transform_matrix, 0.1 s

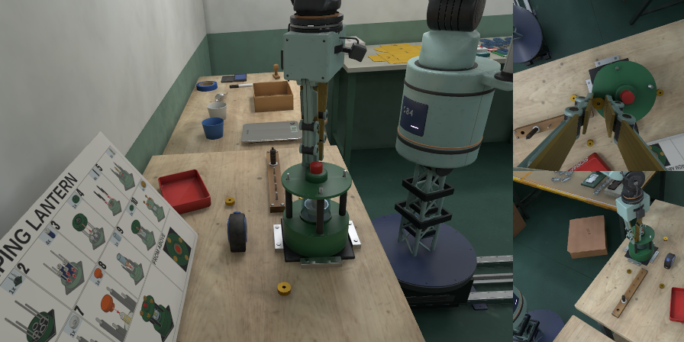R 737 396 180, 0 0 -100, 69 72 0, 23. Base. Camera 1049 998 525, -26 -83 -49, -94 33 -6
matrix: -0.719 0.695 0.004 0.737 0.695 0.719 -0.003 0.396 -0.005 0.001 -1.000 0.180; gripper: 0.023
base: 0.000 0.000 0.000

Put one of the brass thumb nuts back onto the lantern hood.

matrix: -0.415 0.910 0.003 0.736 0.910 0.415 0.000 0.396 -0.001 0.003 -1.000 0.179; gripper: 0.021
